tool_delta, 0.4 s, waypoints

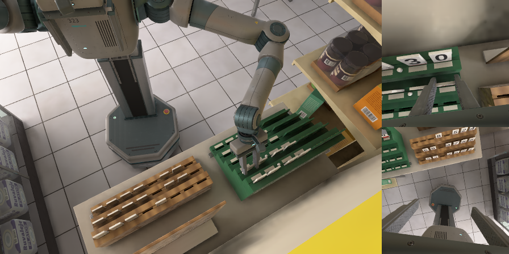R -253 507 477, 0 100 0, -99 0 -14, 128. L 244 923 264, 21 90 -38, -88 0 -48, 43. Base. Camera 1150, 1 90 43, 100 -1 0

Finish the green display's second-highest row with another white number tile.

R500500500500500500500 L495500511500500500490 B500499500
